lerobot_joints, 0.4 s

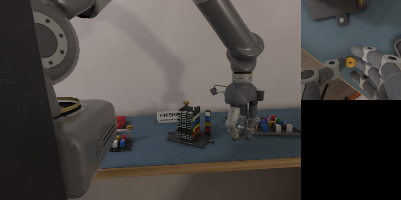R joints 39 42 -23 101 10 49 -43, 360 -465 57, -1 1 -100, 72 -69 -1, 18, tips 0 -22 175, 30 9 176, 0 19 179, -30 9 176. Torso joints 758. Base. Camera -194 -197 310, 97 5 -23, 5 -100 -4
{"j1.pos": 39.0, "j2.pos": 42.2, "j3.pos": -23.4, "j4.pos": 101.2, "j5.pos": 10.1, "j6.pos": 49.0, "j7.pos": -43.2, "grip.pos": 12, "thumb_x.pos": 0.0, "thumb_y.pos": -22.4, "thumb_z.pos": 175.4, "index_x.pos": 30.3, "index_y.pos": 9.3, "index_z.pos": 176.3, "middle_x.pos": 0.0, "middle_y.pos": 18.8, "middle_z.pos": 179.2, "ring_x.pos": -30.3, "ring_y.pos": 9.3, "ring_z.pos": 176.3, "t1.pos": 758.0, "forward.pos": 0.0, "left.pos": 0.0, "turn_left.pos": 0.0}

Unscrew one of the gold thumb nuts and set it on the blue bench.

{"j1.pos": 38.0, "j2.pos": 46.2, "j3.pos": -25.2, "j4.pos": 101.3, "j5.pos": 17.3, "j6.pos": 45.5, "j7.pos": -33.6, "grip.pos": 2, "thumb_x.pos": 0.0, "thumb_y.pos": -13.4, "thumb_z.pos": 172.4, "index_x.pos": 30.3, "index_y.pos": 8.2, "index_z.pos": 176.3, "middle_x.pos": 0.0, "middle_y.pos": 6.8, "middle_z.pos": 175.2, "ring_x.pos": -30.3, "ring_y.pos": 8.2, "ring_z.pos": 176.3, "t1.pos": 758.9, "forward.pos": 0.1, "left.pos": 0.0, "turn_left.pos": 0.0}
